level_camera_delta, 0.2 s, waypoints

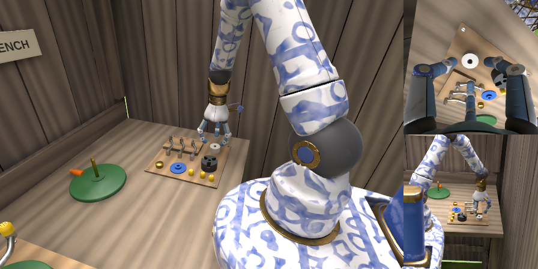R 63 440 693, 0 100 0, -25 0 -97, 58, tips 0 -37 147, 32 18 147, -33 19 146. Base. Camera 506, 2 52 85, 100 -3 0

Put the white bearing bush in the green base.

R502512501500500500490t500506500i495498500m504498500 B500500500
